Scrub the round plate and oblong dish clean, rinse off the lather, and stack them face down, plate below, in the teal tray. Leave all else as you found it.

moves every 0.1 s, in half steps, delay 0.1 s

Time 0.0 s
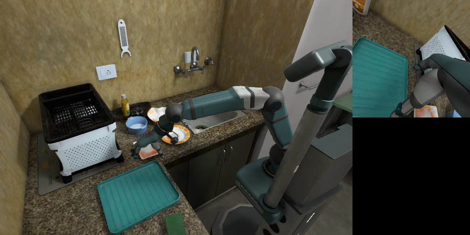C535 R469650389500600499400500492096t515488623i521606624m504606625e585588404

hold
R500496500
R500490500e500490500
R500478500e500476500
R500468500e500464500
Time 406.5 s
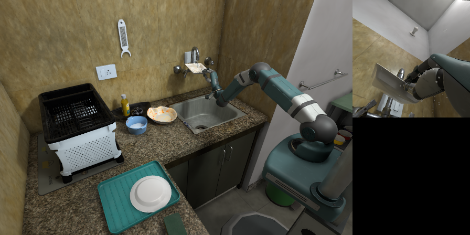C535 R544623556443496582519402509000t517545622i522555625m509556626e596585462

R498498497
R498500497501498502500
hold
hold
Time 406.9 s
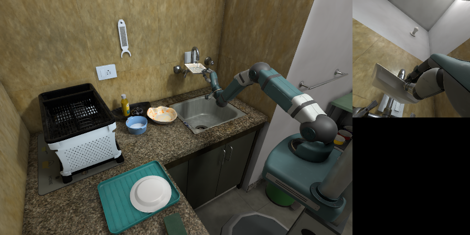C535 R543623555442495581520402509000t518545622i522555625m509556626e596585462

hold
hold
hold
R503498500
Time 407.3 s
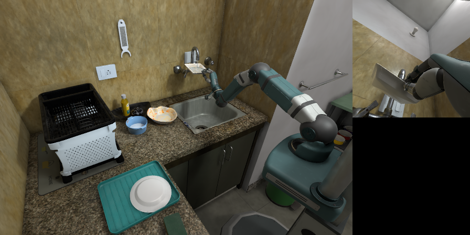C535 R543623555442495581520402509000t518545622i522555625m509556626e596585462

R504498502500502500500
R505500503
R505500503
R505500503
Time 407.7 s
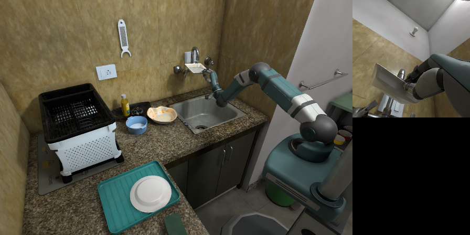C535 R544623555442495582520402508000t518545622i522555625m509556626e596585462

R507498502
R507498502
R507498502500502500500
R505500503
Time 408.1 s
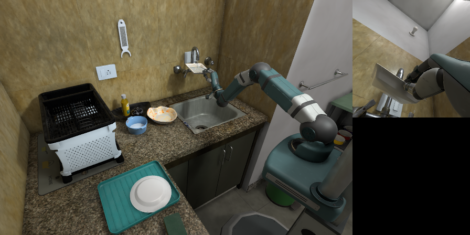C535 R545623556443495582520402509000t518545622i522555625m509556626e596585462

R505500503
R505500503
hold
R503498500
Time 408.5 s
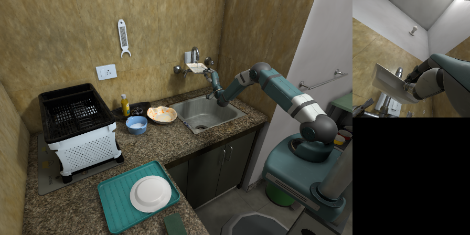C535 R546623557443496582520402509000t518545622i522555625m509556626e597585462

R503498500
hold
hold
hold
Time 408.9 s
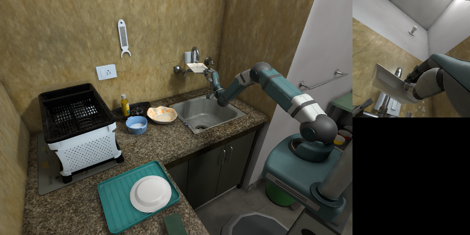C535 R546623557443496582520402509000t518545622i522555625m509556626e597585462

R499500498
hold
R496500498
R496498498
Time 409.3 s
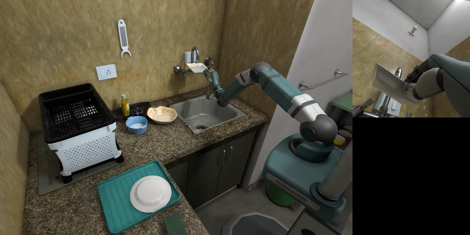C535 R546623557443496582520402509000t518545622i522555625m509556626e597585462

R495498497
R496498495
R495500497
R497500500501500502500
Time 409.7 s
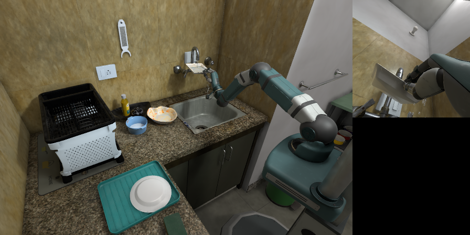C535 R545623556443496582520402509000t518545622i522555625m509556626e597585462

hold
R502498499
hold
hold
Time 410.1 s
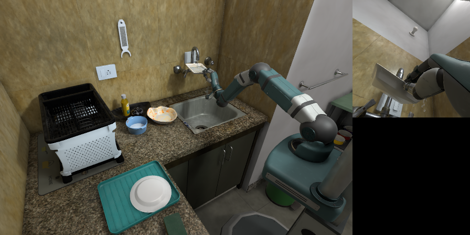C535 R545623556443495582520402508000t518545622i522555625m509555626e596585462

R500500500500500500500
hold
hold
R501498502
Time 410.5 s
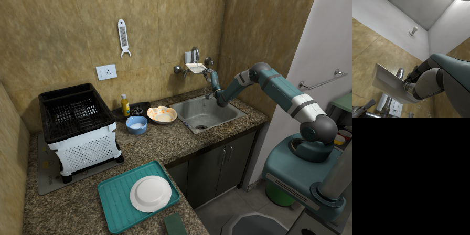C535 R545623556443496582520402508000t518545622i522555625m509555626e596585462

hold
R504500502
hold
R504498502
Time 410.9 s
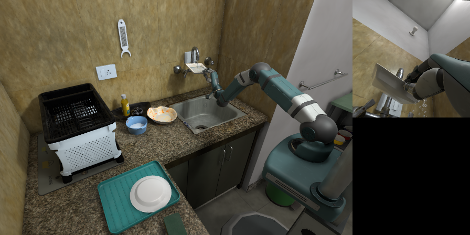C535 R545623556443496582520402509000t518545622i522555625m509555626e596585462

hold
R503498500
R503500500
R504500502
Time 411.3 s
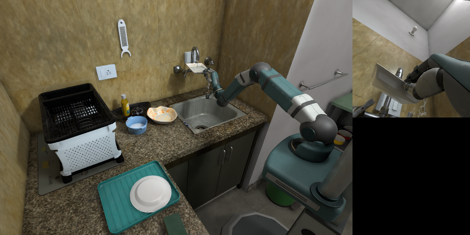C535 R545623557443496582520402509000t518545622i522555625m509555626e597585462

R504498502500500500500
R504498502
hold
R499500498
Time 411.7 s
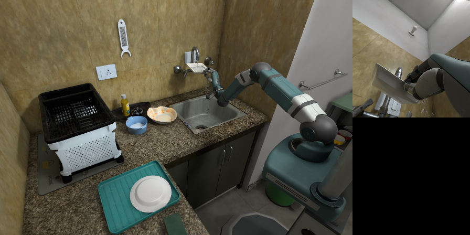C535 R546623557443496582520402509000t518545622i522555625m509555626e597585462

R498500497
R495500497
R495498497
hold
